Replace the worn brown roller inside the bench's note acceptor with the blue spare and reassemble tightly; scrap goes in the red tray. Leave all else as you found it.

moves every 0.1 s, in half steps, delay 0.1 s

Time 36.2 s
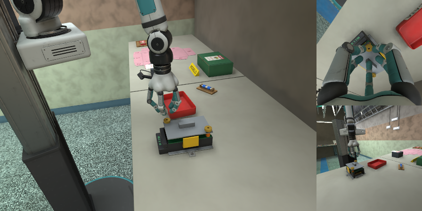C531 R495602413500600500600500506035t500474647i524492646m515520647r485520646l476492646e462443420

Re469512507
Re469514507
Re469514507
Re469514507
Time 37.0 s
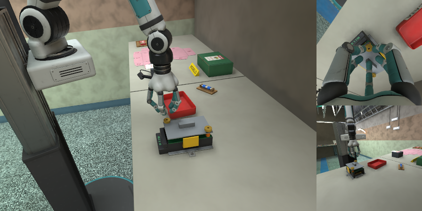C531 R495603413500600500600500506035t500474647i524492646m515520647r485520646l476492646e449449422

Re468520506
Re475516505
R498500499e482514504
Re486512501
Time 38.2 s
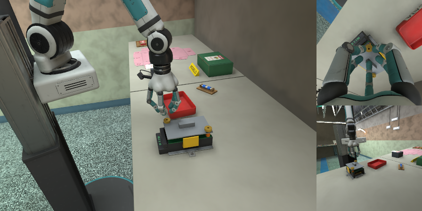C531 R495603413500600500600500504035t500474647i524492646m515520647r485520646l476492646e439455424

R501514498500560500500
R502518496500578500500
R502522496500588500500
R499524497500590500500
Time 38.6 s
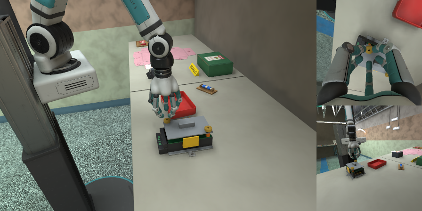C531 R495607412500600500586500448035t500474647i524492646m515520647r485520646l476492646e443458423

R499524497501574498500
R499526497501552498500
R498528499500528500500
R498526499
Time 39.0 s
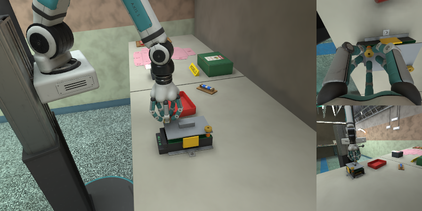C531 R496612412500600500558500419035t500474647i524492646m515520647r485520646l476492646e447460422

R498514499
R498504499
hold
hold
Rt500502500i499500500m499499500r501499500l501500500
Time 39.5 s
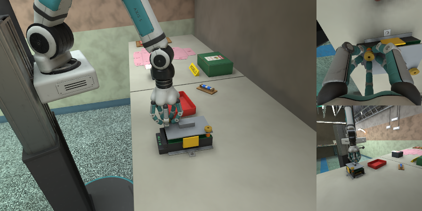C531 R495615412500600500557500418035t500474647i524492646m515520647r485520646l476492646e450462422

Rt500505500i495502500m497496500r503496500l505502500
Rt500506500i492503500r505493500l508503500
Rt500505500i495502500m497496500r503496500l505502500
Rt500505500i495502500m497496500r503496500l505502500
Rt500501500i500500499m497496500r501500500l501500500
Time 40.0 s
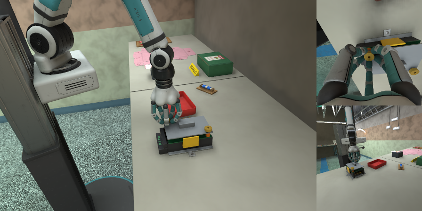C531 R495615412500600500557500418024t500480647i520494647m512516647r488516647l481494647e450462422

Rt500503498i494502497m497497498r504495497l506502497
Rt500508496i487504493m494491494r508489493l513504493
Rt500513493i481506489m490487489r511484489l518506489
Ri481506489m490486490l518505489
R500498500500492500500t500512493
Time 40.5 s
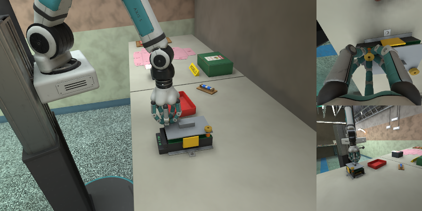C531 R495615412500600500557500418020t500481646i518494647m511514646r489514646l483495646e450462422

R500498500500456500500m490488491r511486490
R498498499500418500500i482505490
R498498499501402498500r512487490
R498498499501398498500
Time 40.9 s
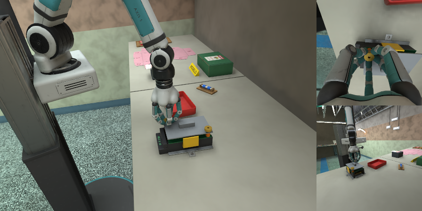C531 R495615412500600500580500440020t500482646i518495646m510514646r489514646l483495646e450462422

R498496499500396500500
R498496499498396499500
R498498499498396499500
R498498499500396500500i481504490m491487491
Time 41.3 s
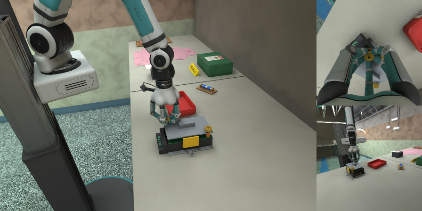C531 R495615412500600500599500513020t500482646i518495646m510514646r489514646l483495646e450462422

R498496499500398500500
R498498499500398500500
R498498499500396500500
R498496499500396500500
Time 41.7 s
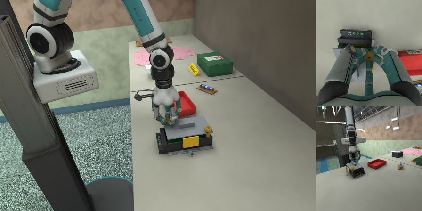C531 R496615412500600500562500579020t500482646i518494646m511514646r489514646l483495646e450462422

R498498499500398500500
R498498499500398500500
R498496499500396500500
R498498499500396500500i481504489r512486490l518503490
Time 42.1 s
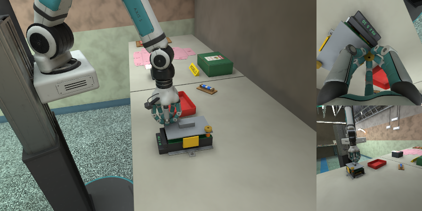C531 R495615412500600500490500599020t500482646i518494647m511514646r489514646l483495646e450462422

R498498499501396498500
R498496499501396498500
R498498499498408499500
R498498499498444499500
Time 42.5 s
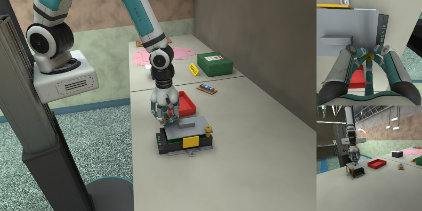C531 R495615412500600500423500563020t500482646i518494646m511514646r489514646l483495646e450462422

hold
hold
Rt500511494i482504490m491488491r512487490l517503490
R498498499500502500500t500505498i491502496m495494497r506494496l508501496
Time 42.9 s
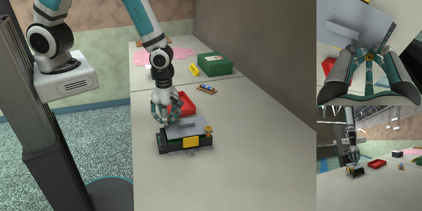C531 R495615412500600500409500542020t500482646i518494646m511514646r489514646l483495646e450462422

R500498500500506500500t500499500i499500500m500500501r500499500l501500500
R500498500500510500500i501500500m500501500r499500500l499500500
R499498497500520500500r499500500
R499498497500554500500t500499499i500500499m500501499r499500499l499499499
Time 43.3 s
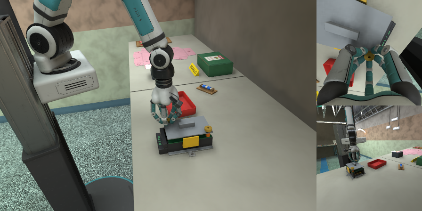C531 R495615412500600500413500550024t500480646i520494647m512516647r488516647l481495647e450462422

R498498499500586500500i501500499m501501499r499501499
R500498500501600498500t500495500i505498500m502504499r497504499l496497499
R500498500501604498500m502505500r496505500
R498500499500604500500
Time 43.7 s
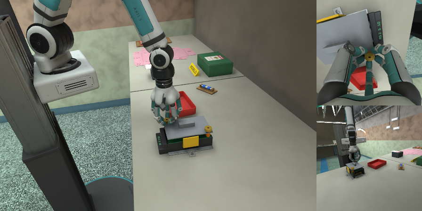C531 R496615412500600500457500590029t500478646i522493646m513518646r487518646l479494646e450462422

R496500500500604500500t500498501m501502501r499502501l498499501
R497498501500604500500
R498498499500604500500
R498498499500604500500
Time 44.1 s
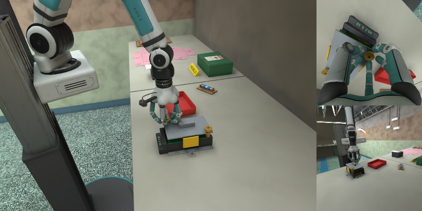C531 R496615412500600500534500594035t500475647i524492647m515521647r485521647l476492647e450462422

R498498499500604500500
R498498499500602500500
R498498499501602498500
R500498500501604498500
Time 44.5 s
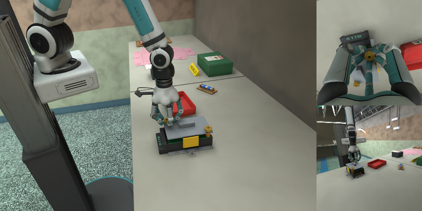C531 R495615412500600499590500544035t500474647i524492647m515521647r485521647l476492647e450462422

R497498501500604500500
R497500501502604501500
R498500499500604500500
R498498499500604500500
